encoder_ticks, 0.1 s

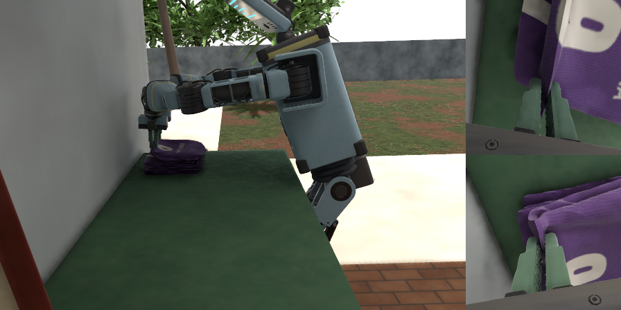R joints 99 15 -82 55 -100 82 -61, 638 -121 124, 7 9 -99, -98 -18 -8, 6. L joints 101 6 -86 58 79 -81 -29, 609 19 125, 10 -8 -99, -98 -17 -8, 7. Torso joints 461. Base. Camera 40 1605 539, 15 -95 -27, -99 -14 -3
3177,2224,1117,2679,914,2985,1353,6,3193,2117,1069,2706,2948,1131,1723,7,461,0,0,2048

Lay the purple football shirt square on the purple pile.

3174,2206,1116,2643,911,2974,1334,6,3186,2109,1069,2679,2943,1144,1705,6,461,0,0,2048
